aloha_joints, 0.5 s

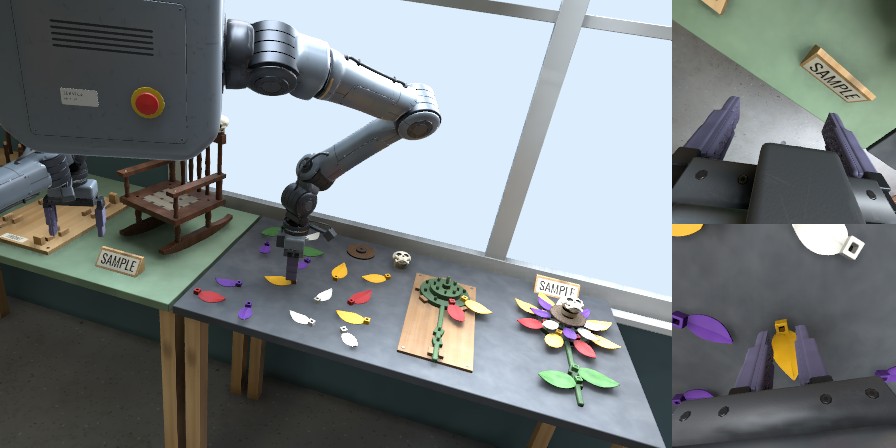R joints 46 73 -104 119 -41 -35 41, 213 -347 34, 0 0 -100, -98 18 0, 27. L joints -24 16 -25 132 14 -103 15, 250 169 123, 0 0 -100, 0 -100 0, 94. Torso joints 510. Base. Camera -874 -181 739, 87 -21 -45, -17 -98 13
[-0.427, 0.280, -0.428, 2.299, 0.250, -1.803, 0.260, 1.00, 0.807, 1.282, -1.812, 2.075, -0.723, -0.604, 0.721, 0.29, 0.510, 0.000, 0.000, 0.000]

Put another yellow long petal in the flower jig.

[-0.426, 0.280, -0.428, 2.300, 0.250, -1.805, 0.260, 1.00, 0.833, 1.243, -1.878, 2.028, -0.671, -0.597, 0.691, 0.29, 0.509, 0.000, 0.000, 0.000]
